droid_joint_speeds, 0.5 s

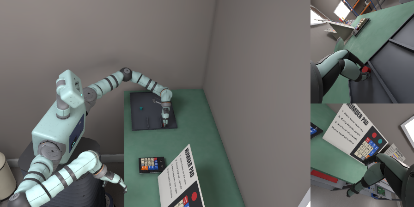R joints 74 103 -39 136 -120 90 -147, 420 -281 224, 0 0 -100, 100 0 0, 81, tips 13 -10 103, 18 89 104, 3 90 105. L joints 80 83 -90 75 -49 67 74, 532 387 22, 2 -5 -100, -30 95 -6, 8, tips 13 -24 105, 13 -51 105, 5 -37 59. Torso joints 201. Camera 722 -985 1331, -14 76 -63, 98 21 3

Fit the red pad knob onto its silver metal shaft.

[0.00, 0.00, 0.00, 0.00, 0.00, 0.00, 0.00, 0.00, 0.000, 0.000, 0.000, 0.000, 0.000, 0.000, 0.000, 0.000, 0.000, 0.10, 0.02, 0.01, 0.07, -0.06, 0.01, 0.14, 1.00, 0.000, 0.000, 0.000, -0.001, 0.002, 0.001, 0.000, 0.000, -0.004, 0.000]
